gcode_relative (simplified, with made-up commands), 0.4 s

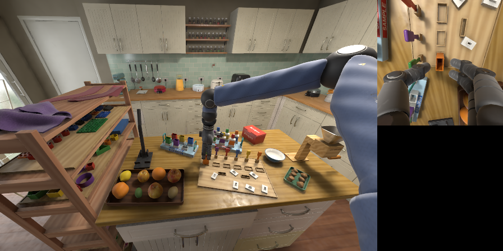R 727 -176 103, 0 -1 -100, -96 27 0, 44, tips 0 -34 177, 15 33 178, -15 33 178. Base. Head -5 30. Camera 148 -13 640, 86 -8 -50, -9 -100 0

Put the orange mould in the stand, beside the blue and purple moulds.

G91 G1 X-0.8 Y-0.3 Z-5.0 A0.1 B0.0 C0.5 S39.3
M100 (thumb) 0.0 5.1 0.0
M100 (index) 0.0 -4.1 0.1
M100 (middle) 0.0 -5.1 0.1
M100 (base) 0.0 -0.1 0.0
